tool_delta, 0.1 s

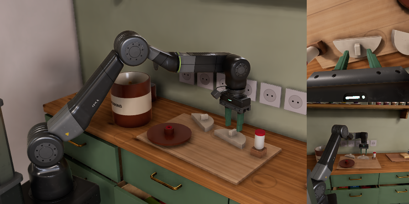R 269 649 1261, 0 100 0, -56 0 83, 46. Camera 718, -2 40 92, 100 4 0

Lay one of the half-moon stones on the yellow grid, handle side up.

R502501499
